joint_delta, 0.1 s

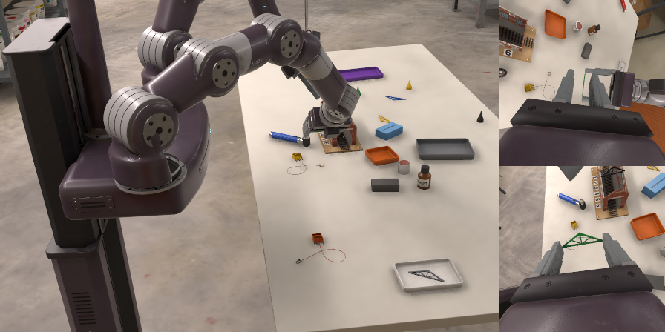R joints -39 69 5 68 78 42 59, 422 295 950, -14 73 -67, 99 14 -5, 75. L joints 49 30 27 100 71 46 85, 426 377 1023, 55 -41 -73, 9 -84 54, 30. Torso joints 802. Base. Camera 272 -1141 1660, -3 87 -49, 100 0 -6

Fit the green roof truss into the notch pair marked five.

R490513505484583513515496 L493507514498524491475500 B500500500
